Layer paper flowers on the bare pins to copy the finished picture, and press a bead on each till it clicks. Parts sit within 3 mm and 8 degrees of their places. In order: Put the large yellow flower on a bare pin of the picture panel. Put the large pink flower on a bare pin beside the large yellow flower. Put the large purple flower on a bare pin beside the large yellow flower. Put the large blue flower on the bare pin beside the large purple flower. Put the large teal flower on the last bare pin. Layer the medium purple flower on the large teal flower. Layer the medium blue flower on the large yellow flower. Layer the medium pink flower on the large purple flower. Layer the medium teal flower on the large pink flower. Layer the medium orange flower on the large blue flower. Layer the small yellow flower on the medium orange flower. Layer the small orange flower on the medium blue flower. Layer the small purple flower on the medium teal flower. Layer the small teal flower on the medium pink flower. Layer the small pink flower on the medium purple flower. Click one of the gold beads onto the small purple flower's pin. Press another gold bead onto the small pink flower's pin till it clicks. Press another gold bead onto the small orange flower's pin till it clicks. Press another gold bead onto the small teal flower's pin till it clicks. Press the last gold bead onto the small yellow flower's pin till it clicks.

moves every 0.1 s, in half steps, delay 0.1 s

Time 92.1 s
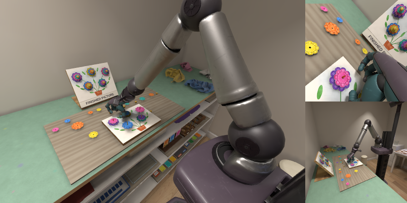C534 R461624395500600500413500549030t516516607i516578608m506543568r490541560l478540555e529500356

R560498613500522500500m500500504r500498504l500500502
R562500614500524500500
R563498617500524500500m500500502
R561498616500524500500r500500502l501500502
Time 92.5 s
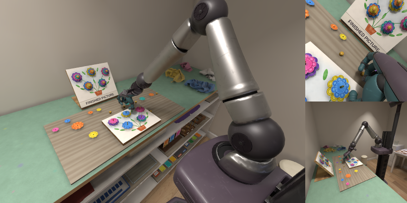C534 R472624417500600500421500562029t515516607i516578608m506543574r490539564l478540557e542504370

R561498616500524500500e570538561
R562500614500524500500r500501501
R561498616502524501500r500501501l500500501
R560498613502522501500
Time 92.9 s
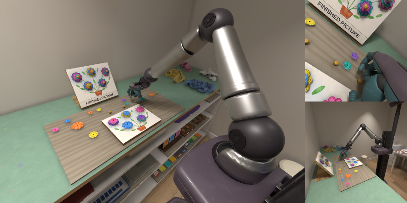C534 R481624434500600500430501571030t515516607i516578608m506543574r490540566l479540559e551509378

R556498607502522501500
R547502588500518500500
R536504563500514500500
R520508535
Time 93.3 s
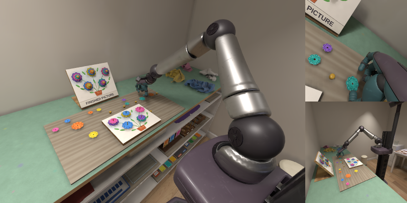C534 R491624453500600499439501580030t515516607i516578608m506543574r490540566l478540559e560518385

R509510515502504501500
R503510503
R502506501
R501502498
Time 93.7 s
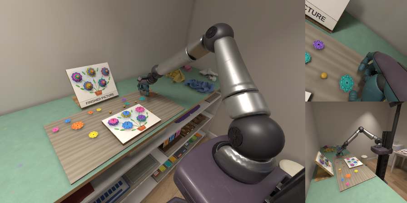C534 R492626456500600500441500581030t515516607i516578608m506543574r490540566l478540559e560519386

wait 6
R501498498
hold
hold
R499510497i500501500
R499522497
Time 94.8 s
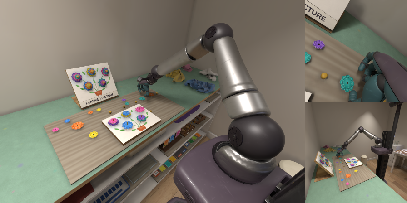C534 R492626456500600500441500581030t515516607i516578608m506543574r490540566l478540559e559519386

R500532496
R501532498
R501532498
R501530498
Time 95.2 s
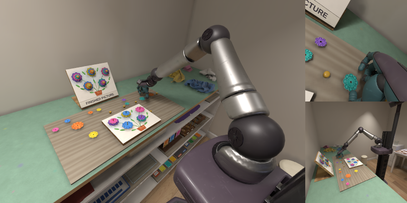C534 R491632455500600500441500581030t515516607i516579608m506543574r490540566l478540559e556522387

R501524498
R503516499
hold
hold
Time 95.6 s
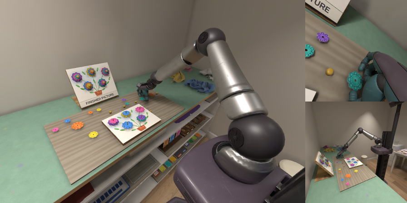C534 R491636455500600500441500581030t515516607i516579608m506543574r490540566l478540559e555524388

hold
R501498498t501504500i501495500
hold
Rt501505500i501495500
Rt500504500i500495500
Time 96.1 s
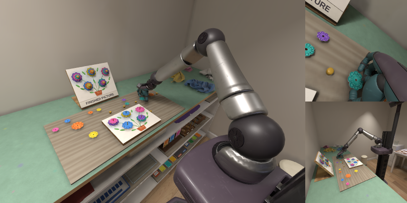C534 R491636455500600500441500581025t516519607i517574608m506543574r490540566l478540559e555523388

Ri500495500
Rt500502499i500495500
Rt500498499i500499499
Rt500501499i500497499m500500499r500500499l501500499
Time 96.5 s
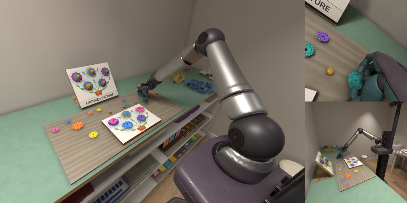C534 R491636455500600500441500581020t516521607i517570608m506543574r490540566l478540559e555523388

Rt500502499i500497498m500500497r500500497l500500498
R501494498t501504499i501496499l500500497
R501488498i501495499m500500497r500500497
R501476498m500500497r500500497l501500498
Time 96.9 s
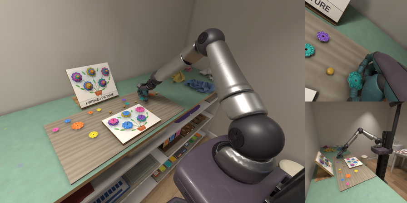C534 R491636455500600500441500581020t517521606i517570608m506543572r490540564l478540558e555523388

R502464494m500500497l501501498
R501446483500502500500t499503499m500500497r500501498e516464483
R500430465500506500500
R497424436500512500500
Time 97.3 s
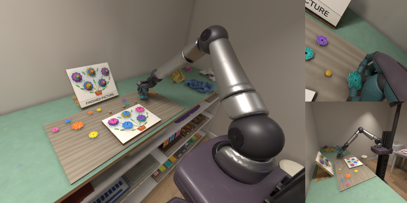C534 R491629454500600500441500581019t517522607i517570608m506544568r490541561l479541555e557517385

R497432407500516500500
R497452387498520499500
R498472379498522499500
R499488382498522499500
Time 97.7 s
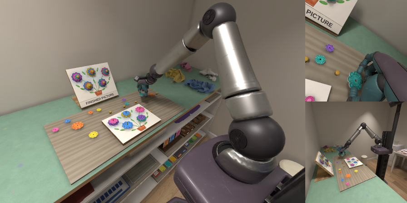C534 R491618438500600500449500586019t517522607i517570608m506544567r490541561l479541555e543501367

R500496389500520500500
R502500411500516500500
R501504437500512500500
R502508466
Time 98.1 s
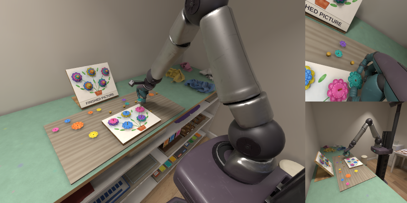C534 R490618420499600500460500591019t517522607i517570608m506544567r490541561l479541555e526496346

R502512486
R502510494
R503508499
hold
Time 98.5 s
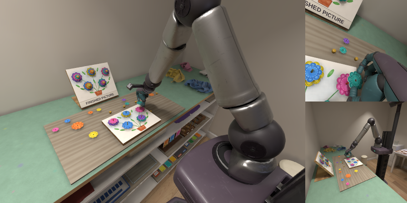C534 R490620418500600500461500592019t517522607i517570608m506544567r490541561l479541555e522497344

hold
hold
R503512499503500497500
R502520501507500494500
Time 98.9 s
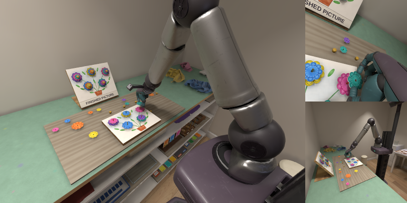C534 R490620418500600500461500592019t517522607i517570608m506544567r490541561l479541555e522497344

R499522502
R499516502
R504512502
R504510500
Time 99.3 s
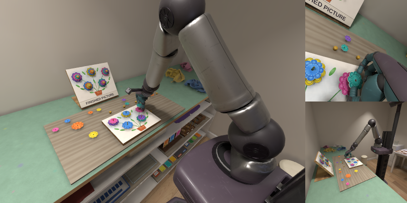C534 R490624418502600503461499592019t517522607i517570608m506544567r490541561l479541555e514502341

R503514499
R503518499
R503520499i501494497r499501499l500500499
R503520499
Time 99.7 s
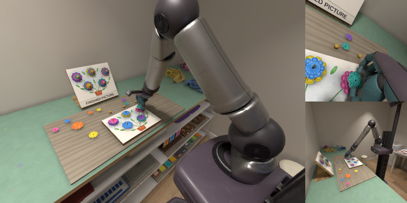C534 R490627418503600503461499592019t517522607i517570608m506544567r490541561l479541555e512504341

R503516499
R503510499
hold
R503500499
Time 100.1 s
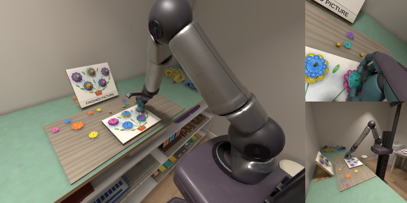C534 R490629418502600503461498592019t517522607i517570608m506544567r490542560l479541554e509507341

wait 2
R503496499t499501500i500497499
R503492499t500500499i500499500
R504482500497500503500t500498500i500502500
R506474502495500507500t500495500i500505500
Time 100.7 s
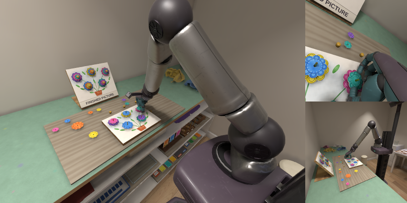C534 R490628418502600502461499592020t517522606i517570608m506544567r490542560l479541554e510506341

R509470515t498492501i499509499m500500502r500499502l500499501
R511474529497500503500t499496500i499506499m500500504r500498503l500498503
R520482554m500500505r500498503
R527490579m500500504r500499503l501499503
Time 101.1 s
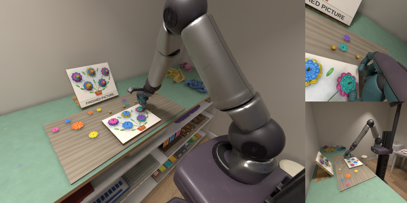C534 R491624422500600500461500592030t516516607i516578607m506543571r490540562l478539556e520501349

R536496598m500500503
R538498608r500500502l501500502
R541498612
R540496613r500501502e627542605
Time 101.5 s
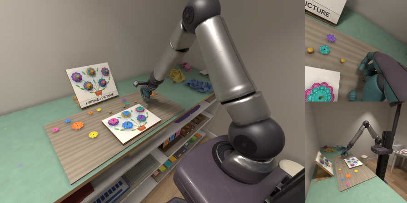C534 R497624440500600499461501592029t516516607i516578607m506543574r490540565l479538559e537504367

R541496612e623554597
R541496612e616562585
R539496606e597568573
R536498598
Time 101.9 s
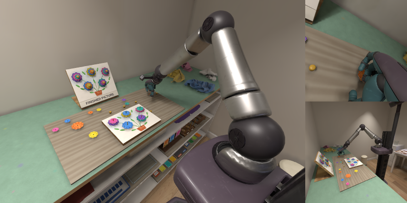C534 R504624460500600499461501592029t516516607i516578607m506543574r490540566l479539559e557513382

R527502577
R520506554
R510510528
R504510511
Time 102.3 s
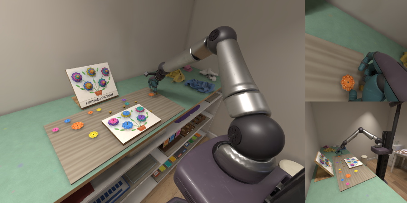C534 R508625470500600499461501592029t516516607i516578607m506543574r490540566l479539559e564521388

R502508501
hold
hold
hold
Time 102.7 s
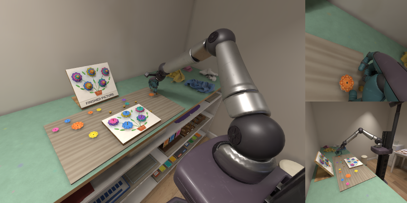C534 R508626471500600500461500592029t516516607i516578607m506543574r490540566l479539559e564523389

R499500497
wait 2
R501510498t500499500
R499522497
R499532497
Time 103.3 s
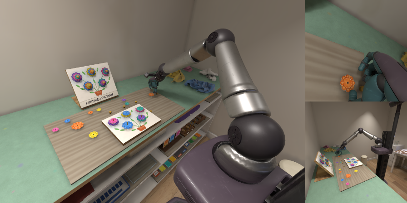C534 R508627471500600500461500592030t516516607i516578607m506543574r490540566l479539559e564523389

R499532497
R501532498
R501530498
R501524498
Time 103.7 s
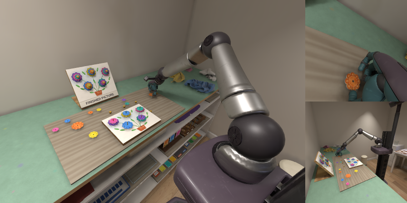C534 R507633471500600499461501592030t516515607i516578607m506543574r490540566l479539559e562526390

R501514498
R501506498
hold
hold
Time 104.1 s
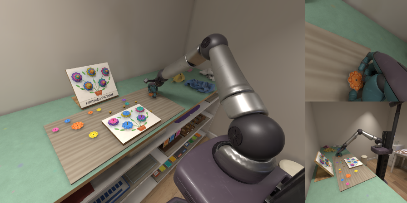C534 R507636471500600500461500592030t516515607i516578607m506543574r490540566l479539559e560528391

Rt501504499i501495500
Rt501505499
Ri500495500
Rt500504500i500495500
Rt500503500i500495500
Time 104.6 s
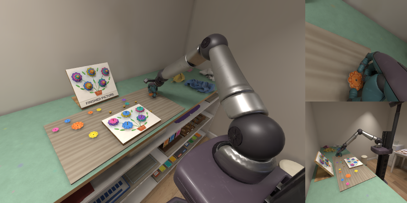C534 R507636471500600500461500592023t517520606i517572607m506543574r490540566l479539559e560528391

Ri500495500
Rt500499500i500499500
Rt500501499i501497499m500500499r500500498l500501499
Rt500505499i501495498m500500497r500500497l500500498
Rl501500497
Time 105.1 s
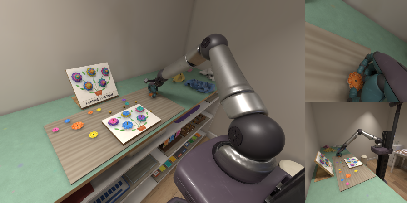C534 R507636471500600500461500592021t517520606i517570608m506543573r490540565l479539559e560528391

Rt500507498i501493497m500500497r500500497l501501497
R501496498m500500497r500500497l501501497
R501490498m500500497r500500497
R501476498m500500497r500500497l500500498
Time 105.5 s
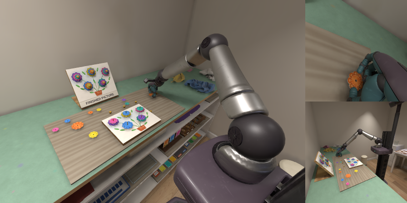C534 R507636471500600500461500592020t517521607i517570608m506543569r490540561l479540555e561528391

R500462496
R496442483m500500497r500501497l500500498
R490428463e505442469
R479424434m500500497r500501498l500501498e488422451
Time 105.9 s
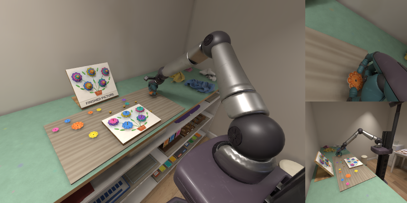C534 R507629470500600500461500592020t517521607i517570608m506544566r490541558l479540553e562521388

R470430408500502500500e469410436
R463452390i501492498m500501498r500501499l500501499e442414427
R461472383e423424421
R460490380500502500500e408438416
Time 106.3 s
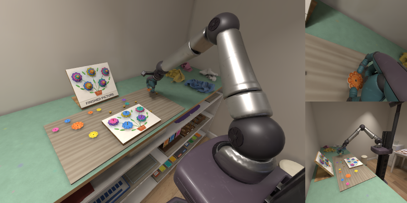C534 R502618455500600500462500593021t517521607i517570608m506544563r490542557l478541551e553506376

R460496380500504500500i501492497r499501499l500501500
R459500380
R460500380498504499500
R460500380
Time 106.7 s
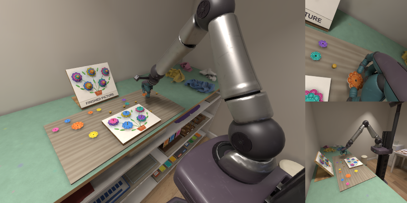C534 R494618434499600500464499593021t517521607i517570608m506544563r490543556l478542551e534498358

R463498379
R463498379500502500500
R461498378500504500500
R460500380
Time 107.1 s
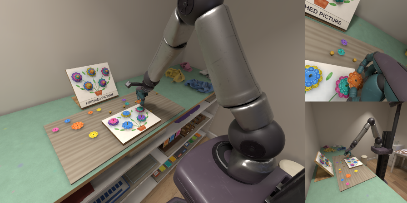C534 R488617413499600500465500594021t517521607i517570608m506544563r490543556l478542551e519496336

R462500381501504498500
R465500385
R465500391500502500500
R473502412
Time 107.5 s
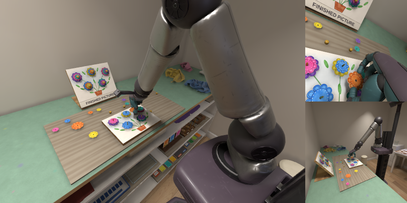C534 R481617393500600500467500595021t517521607i517570608m506544563r490543556l478542551e513496316

R481506437
R491510466
R497512486
R502510494
